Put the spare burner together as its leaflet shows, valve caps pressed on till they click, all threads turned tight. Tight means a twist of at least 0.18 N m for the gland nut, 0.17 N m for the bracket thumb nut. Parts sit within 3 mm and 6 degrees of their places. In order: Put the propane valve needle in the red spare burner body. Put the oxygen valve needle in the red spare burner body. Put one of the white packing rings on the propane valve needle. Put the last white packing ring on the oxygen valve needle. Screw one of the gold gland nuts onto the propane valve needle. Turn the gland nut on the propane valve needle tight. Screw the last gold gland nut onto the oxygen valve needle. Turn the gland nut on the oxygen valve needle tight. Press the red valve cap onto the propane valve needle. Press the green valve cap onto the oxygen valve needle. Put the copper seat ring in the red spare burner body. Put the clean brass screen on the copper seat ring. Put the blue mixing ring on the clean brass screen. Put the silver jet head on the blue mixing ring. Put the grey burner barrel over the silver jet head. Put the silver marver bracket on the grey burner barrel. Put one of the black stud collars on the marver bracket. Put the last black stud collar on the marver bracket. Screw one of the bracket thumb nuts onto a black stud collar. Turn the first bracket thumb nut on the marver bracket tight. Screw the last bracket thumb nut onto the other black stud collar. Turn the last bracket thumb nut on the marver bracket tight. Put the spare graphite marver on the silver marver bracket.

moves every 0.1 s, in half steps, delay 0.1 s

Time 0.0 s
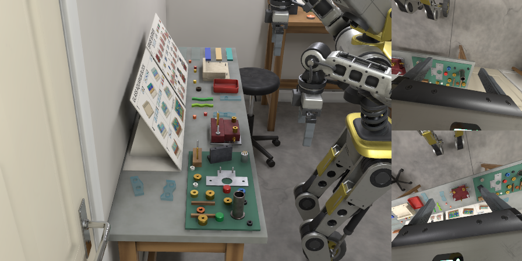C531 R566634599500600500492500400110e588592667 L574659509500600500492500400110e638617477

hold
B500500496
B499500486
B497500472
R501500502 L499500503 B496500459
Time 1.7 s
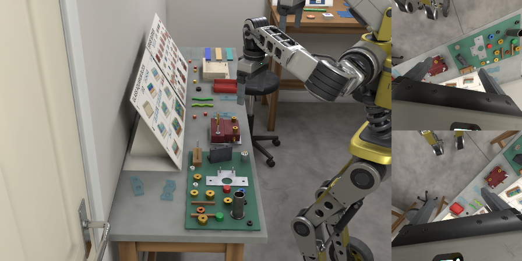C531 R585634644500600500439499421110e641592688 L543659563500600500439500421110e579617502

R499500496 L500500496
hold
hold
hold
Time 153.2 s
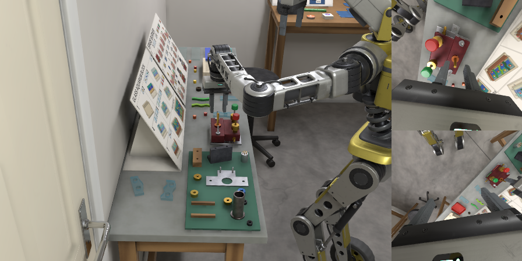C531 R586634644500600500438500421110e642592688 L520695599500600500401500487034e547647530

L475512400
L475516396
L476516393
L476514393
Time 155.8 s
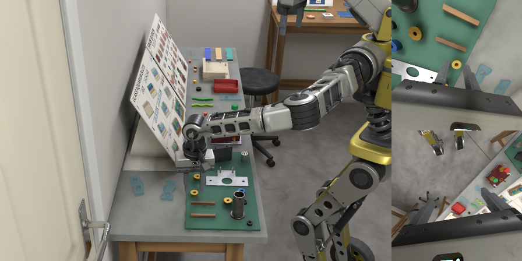C531 R586634644500600500438500421110e642592688 L501717515500600500401500487034e569641504

L500514500
hold
hold
L500500500500500500466
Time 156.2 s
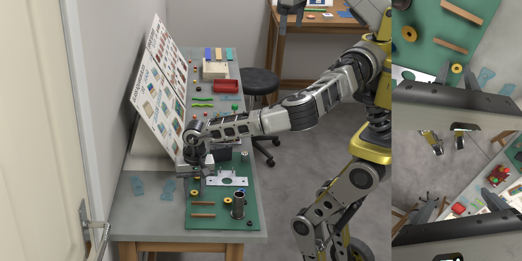C531 R586634644500600500438500421110e642592688 L501719515500600500401500487034e568641504

hold
hold
hold
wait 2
L501486502
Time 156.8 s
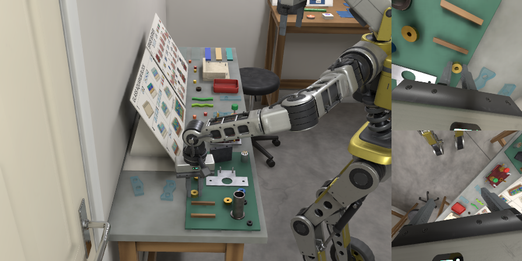C531 R586634644500600500438500421110e642592688 L501719515500600500401500487022e568641504

L502468506
L506450526
L511440551
L517448579
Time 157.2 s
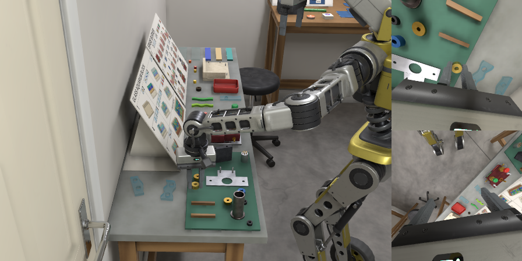C531 R586634644500600500438500421110e642592688 L502710521500600500401500487022e570639502

L523464594
L523474605
L524478607
L526480606
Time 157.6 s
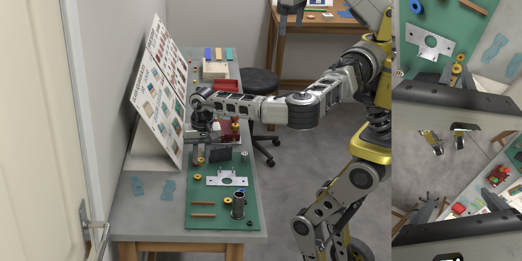C531 R586634644500600500438500421110e642592688 L507703542500600500401500487022e568640504

L526480606
L524480607
L524480607e459514539
L526480606e455510545
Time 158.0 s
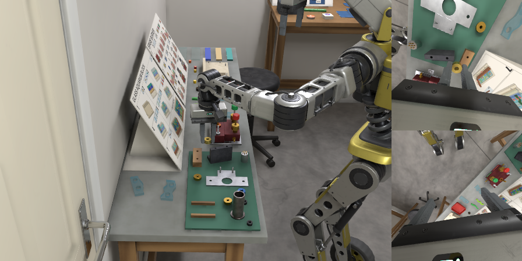C531 R586634644500600500438500421110e641592688 L512699565500600500401500487022e560643511

L526478606e454508552
L524478607
L523480605
L523482600
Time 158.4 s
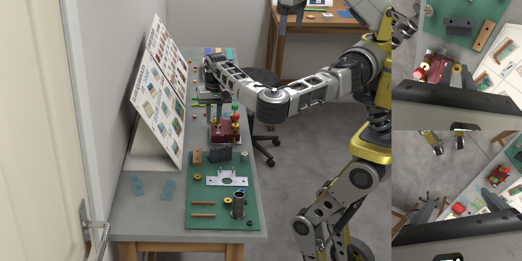C531 R586634644500600500438500421110e642592688 L517694588500600500401500487022e550646524

L522484590
L516492571
L510502550
L506508526
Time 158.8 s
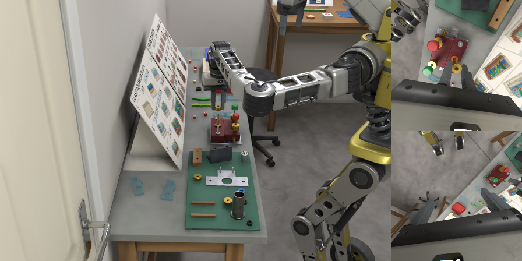C531 R586634644500600500438500421110e642592688 L521692603500600500401500487022e545647536

L504510509
L501508502
hold
hold
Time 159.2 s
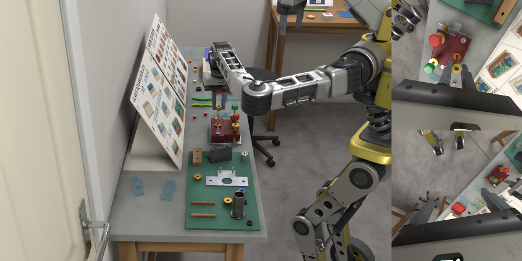C531 R586634644500600500438500421110e642592688 L521694605500600500401500487022e544648537

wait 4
L499512498
L499522498
L500526500
L500520500
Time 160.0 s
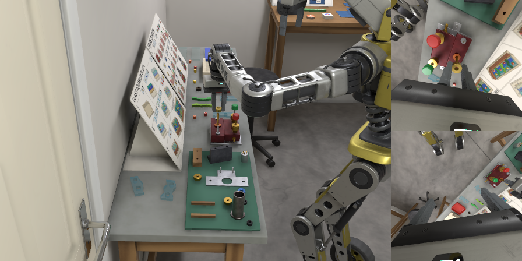C531 R586634644500600500438500421110e642592688 L521697604500600500401500487022e544649536

L500510500
hold
hold
L500512500
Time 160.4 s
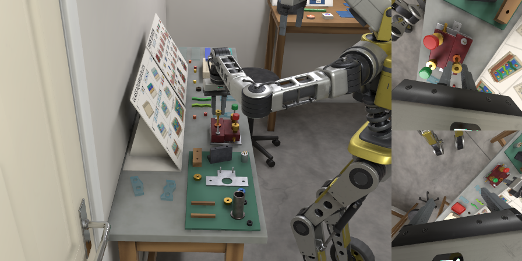C531 R586634644500600500438500421110e642592688 L521699604500600500401500487022e545649536

L500524500
L500540500
L500548500
L502540499e501508502
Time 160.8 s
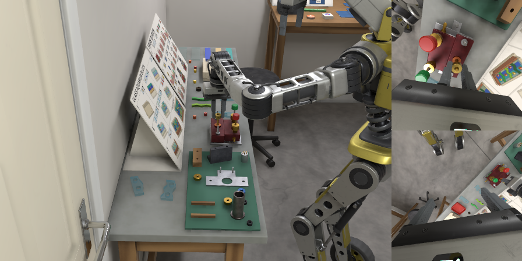C531 R586634644500600500438500421110e642592688 L521707604500600500401500487022e545652536

L500524500500500500510
L500510500500500500509
hold
hold
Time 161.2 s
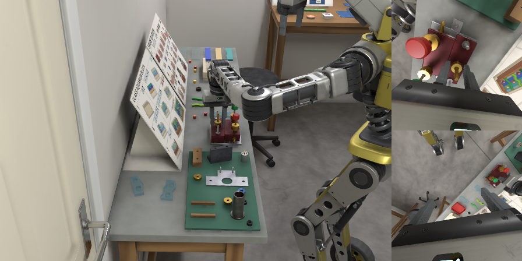C531 R586634644500600500438500421110e642592688 L521710604500600500401500487031e545652536

hold
L500500500
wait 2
L500488500
L500472500
L500452500
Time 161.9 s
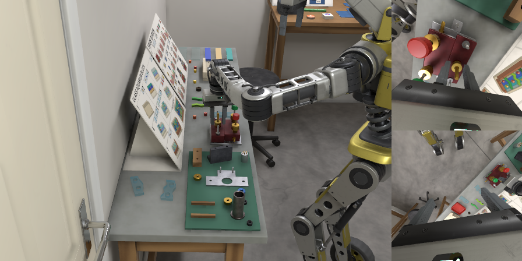C531 R586634644500600500438500421110e642592688 L521707604500600500401500487031e545652536

L500442500
L502440493
L502446482500500500503
L507466457
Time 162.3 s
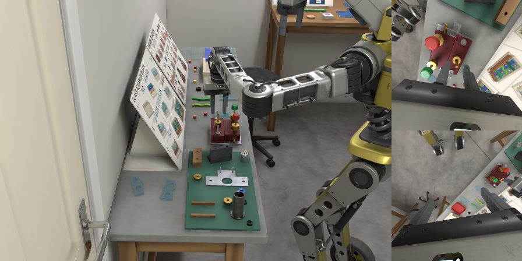C531 R586634644500600500438500421110e642592688 L522695603500600500401500487034e545648535

L511488429
L515508411
L517518404
L517520399
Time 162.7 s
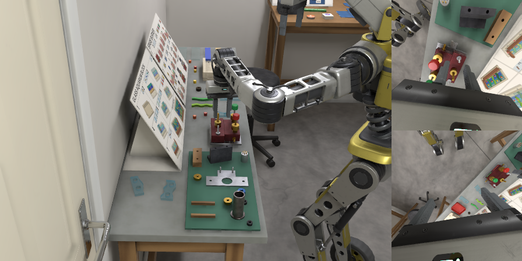C531 R586634644500600500438500421110e641592688 L525695585500600500401500487034e554645519

L517520399
L517520399
L517522399
L517520399e576476441
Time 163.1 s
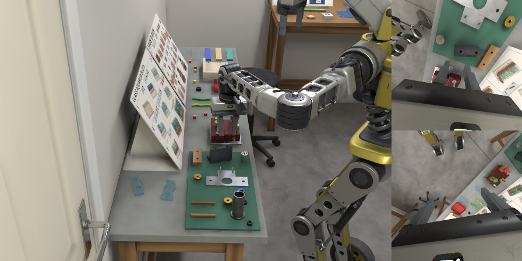C531 R586634644500600500438500421110e642592688 L528700563500600500401500487034e569640504

L517520399
L517520399
L517520399
L517520399
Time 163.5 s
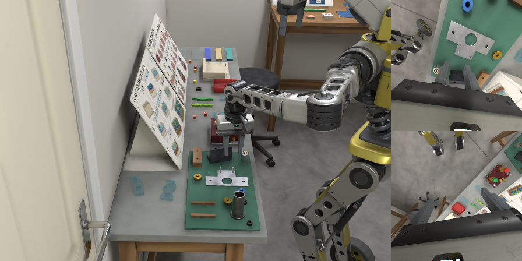C531 R586634644500600500438500421110e642592688 L532704542500600500401500487034e585634495

L517520399
L515518406e554486486
L513518418e543492490
L509520439e529498493
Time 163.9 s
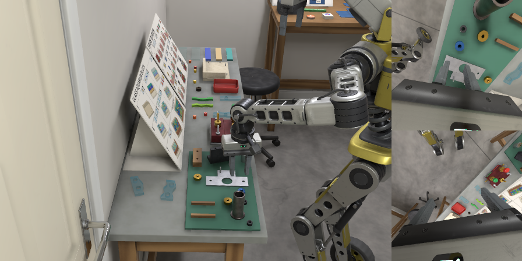C531 R586634644500600500438500421110e642592688 L536708522500600500401500487034e597631491

L506522461
L504518481
L501512491
hold
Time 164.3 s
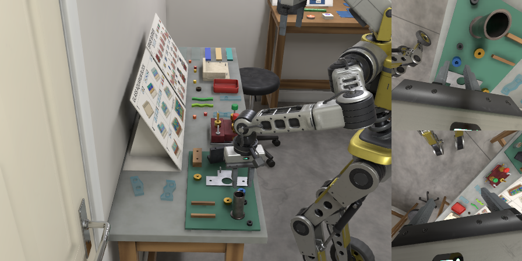C531 R586634644500600500438500421110e642592688 L536712516500600500401500487034e599631491

hold
hold
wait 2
L501516502
L501530504
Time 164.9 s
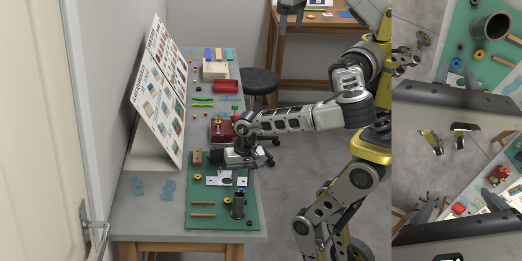C531 R586634644500600500438500421110e642592688 L536713516500600500401500487034e598631491

L501534502
L500528500
L500516500
hold
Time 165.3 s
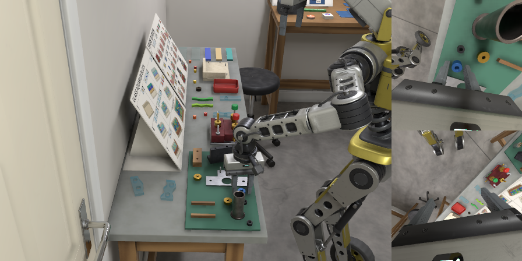C531 R586634644500600500438500421110e642592688 L537719516500600500401500487034e596632491

hold
L500500500500500500466
hold
hold
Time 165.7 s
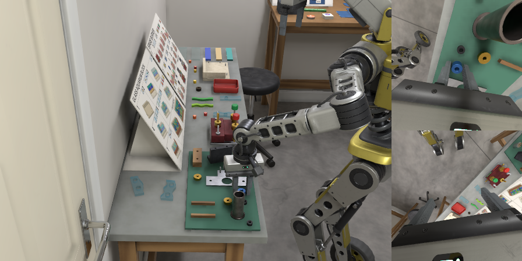C531 R586634644500600500438500421110e642592688 L537719517500600500401500487022e596632491

hold
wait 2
L500486500
L500470504
L497450525
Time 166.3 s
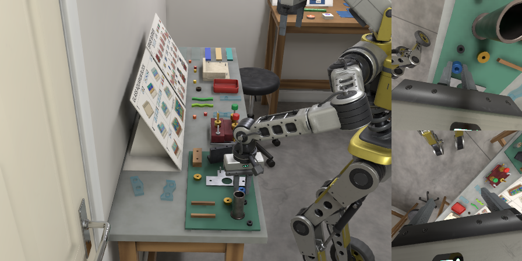C531 R586634644500600500438500421110e642592688 L536716517500600500401500487022e597631491

L491440550
L486448576e472510506
L485464594e451518512
L482474603e436524518
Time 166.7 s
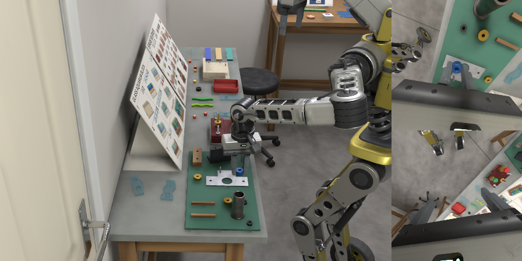C531 R586634644500600500438500421110e642592688 L534705532500600499401500487022e592633492

L483478605
L481480606
L483482605
L483480605
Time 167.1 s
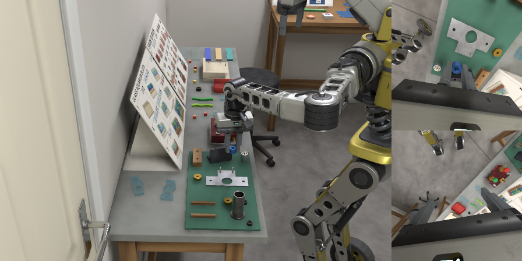C531 R586634644500600500438500421110e642592688 L530701554500600499401500487022e575638499

L483478605
L483478605
L483480605
L483480605
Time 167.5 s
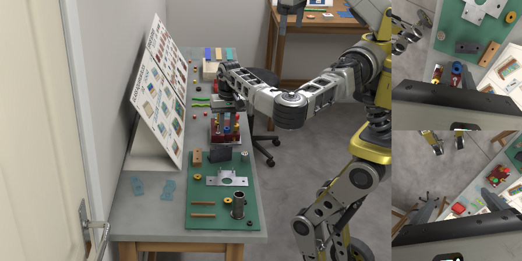C531 R586634644500600500438500421110e642592688 L526696577500600500401500487022e559644513

L483480605
L484480598
L485482589
L488492569e471502563
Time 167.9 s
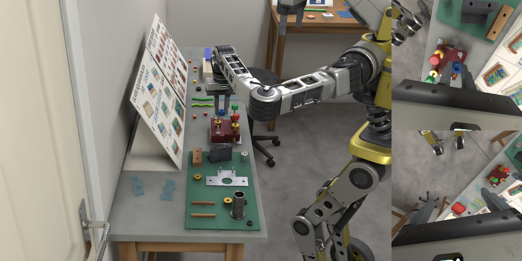C531 R586634644500600500438500421110e642592688 L523692598500600500401500487022e547647531

L493504548e483498539
L497510525
L499510509
hold
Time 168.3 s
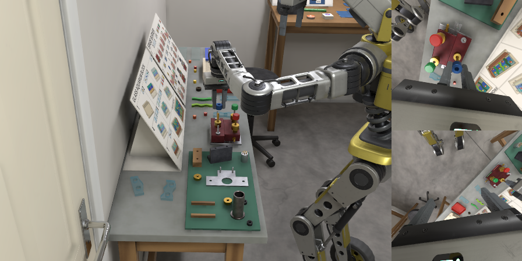C531 R586634644500600500438500421110e642592688 L521693605500600500401500487022e544647537

hold
hold
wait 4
L500508500
L498516501
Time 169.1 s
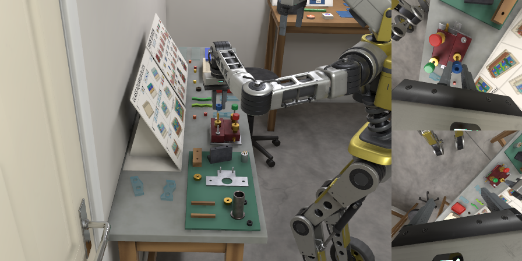C531 R586634644500600500438500421110e642592688 L522694605500600500401500487022e544648537

L498520501
L500518500
L500516500
L499512498
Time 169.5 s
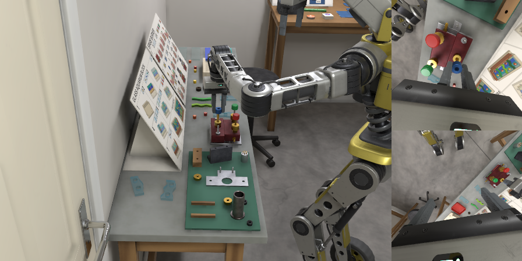C531 R586634644500600500438500421110e642592688 L521698605500600500401500487022e544649537

hold
L500502500
hold
hold
L500508500
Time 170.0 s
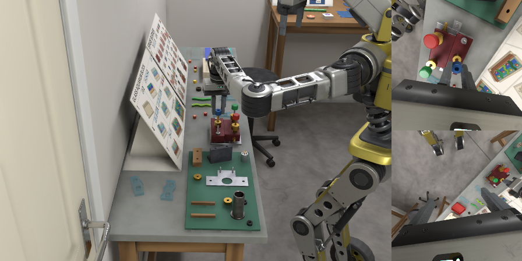C531 R586634644500600500438500421110e642592688 L521699605500600500401500487022e544649537

L502518499
L502528499
L500532500
L500528500
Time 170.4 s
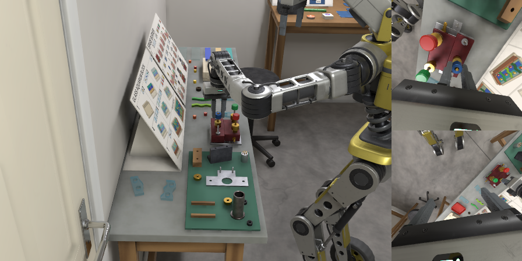C531 R586634644500600500438500421110e642592688 L521704605500600500401500487022e545651537

L500518500500500500510
L500508500500500500509
hold
hold
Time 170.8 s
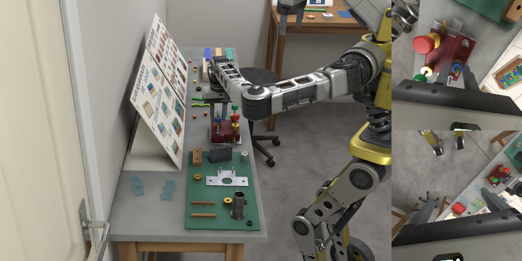C531 R586634644500600500438500421110e642592688 L521707605500600500401500487031e545652537

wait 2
L500484500
L500468500
L500448500
L502436495500500500503
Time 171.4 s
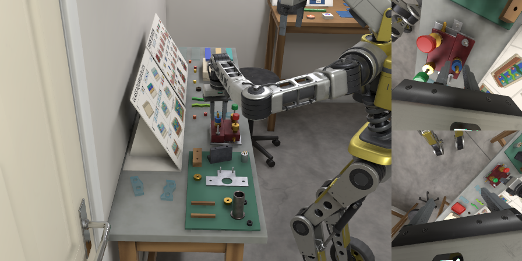C531 R586634644500600500438500421110e642592688 L521702605500600500401500487031e544650537

L512438474
L522450451
L534472427
L543492411
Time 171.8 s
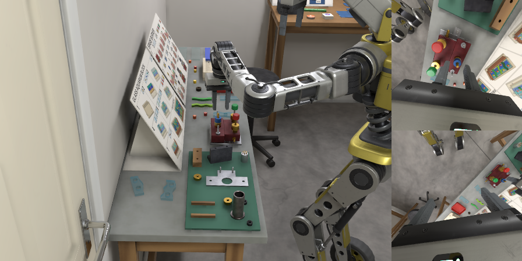C531 R586634644500600500438500421110e642592688 L525690598500600500401500487034e548646527

L547506400
L547510400
L548516402
L545524406
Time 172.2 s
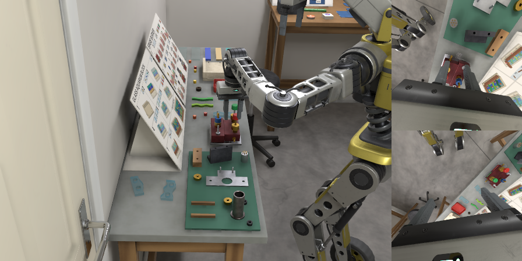C531 R586634644500600500438500421110e642592688 L536692574500600500401500487034e564642507

L538542421
L527558442
L514558469
L506548487500500500500
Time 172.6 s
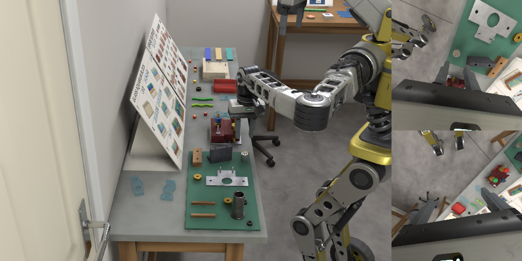C531 R586634644500600500438500421110e642592688 L542701561500600500401500487034e577637499

L501532497
L500518500
L498508501
hold
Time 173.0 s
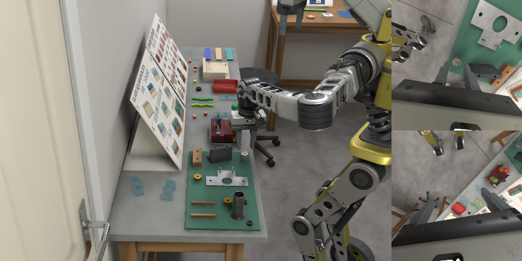C531 R586634644500600500438500421110e642592688 L542707561500600500401500487034e576637499

hold
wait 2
L501508502
L503518501
L502532499
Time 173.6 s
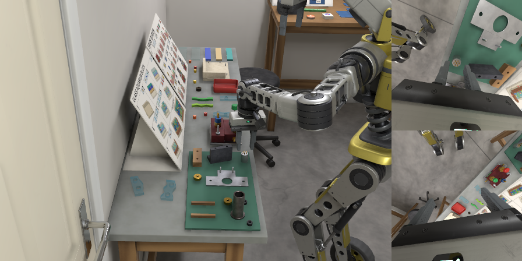C531 R586634644500600500438500421110e642592688 L543708561500600500401500487034e576637499

L499540498
L500534500
L500522500
L500510500
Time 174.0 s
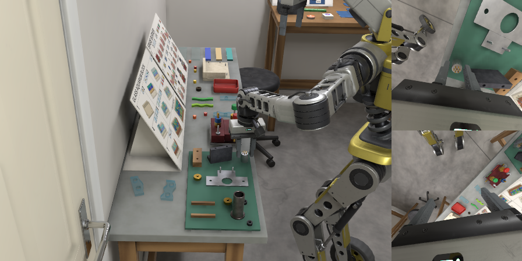C531 R586634644500600500438500421110e642592688 L543716561500600500401500487034e574638500

hold
hold
L500500500500500500466
hold
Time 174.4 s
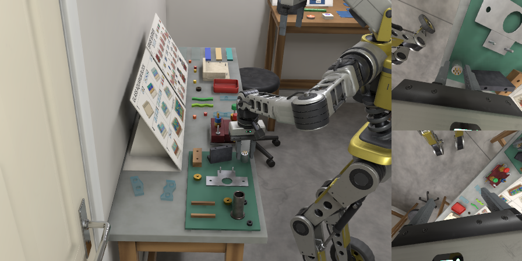C531 R586634644500600500438500421110e642592688 L543716561500600500401500487028e574638500

hold
hold
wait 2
L500488500
L500470500
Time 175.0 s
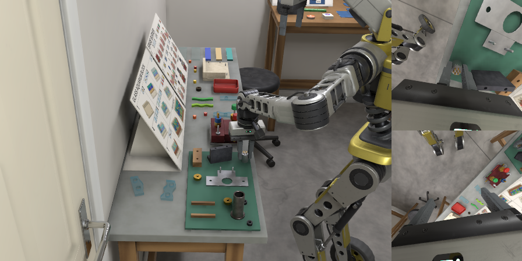C531 R586634644500600500438500421110e642592688 L543716561500600500401500487023e574638500

L500444500
L500424504
L492418518
L483424534
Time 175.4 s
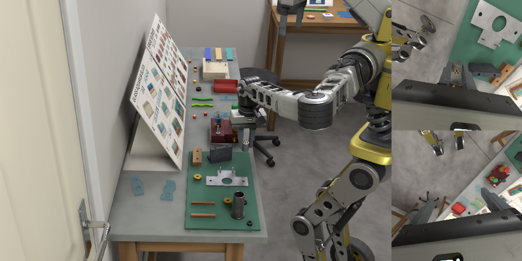C531 R586634644500600500438500421110e642592688 L542701562500600500401500487023e576637499

L472442556
L463460576
L458476587e416528571
L456484592e421520579
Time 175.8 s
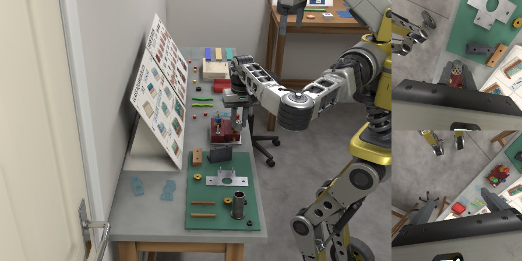C531 R586634644500600500438500421110e642592688 L535691577500600500401500487023e561643510

L456488592e431514582
L457490589
L461490583
L466492573
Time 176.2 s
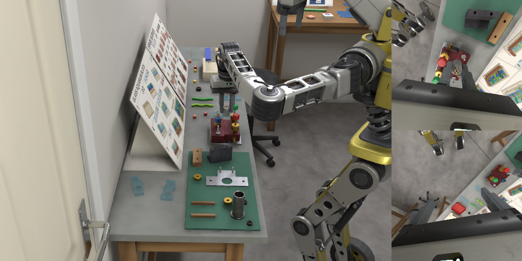C531 R586634644500600500438500421110e642592688 L526689596500600500401500487023e548646529

L473500553
L483508534
L492512518
L498510505
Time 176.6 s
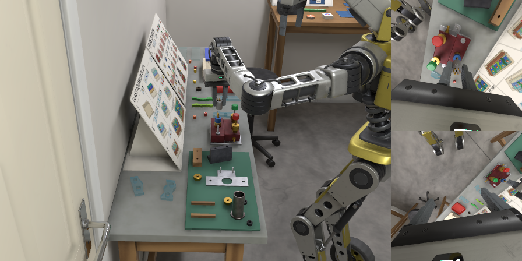C531 R586634644500600500438500421110e642592688 L521691605500600500401500487023e544647537

hold
L500500500
hold
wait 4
L500508500
